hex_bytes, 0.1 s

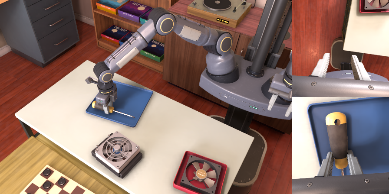R -174 941 844, 0 100 0, 37 0 93, 29. L 445 674 601, 0 100 0, -86 0 51, 46. Base. Camera 963, 0 72 70, 100 0 0

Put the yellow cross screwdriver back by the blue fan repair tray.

7F98018017FC80780099F800800800800800800960800800800
